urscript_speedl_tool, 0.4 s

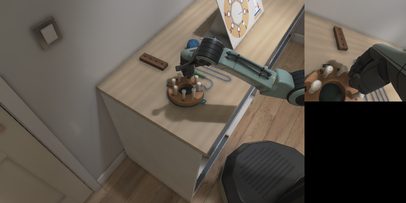R 96 668 663, 0 100 6, -20 -6 98, 0, tips 20 45 148, 31 64 149, 8 64 150, -13 52 67. Base. Camera 1539, -7 79 61, 100 9 0

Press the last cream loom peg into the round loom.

speedl(in_tool([0.001, -0.006, 0.042, 0.00, 0.03, 0.00]), a=5)
rq_move(255)
set_thumb([0.007, 0.003, -0.001])
set_index([0.000, -0.003, 0.001])
set_middle([0.001, -0.001, -0.001])
set_ring([0.000, 0.000, 0.000])
set_base([0.000, 0.000, 0.000])
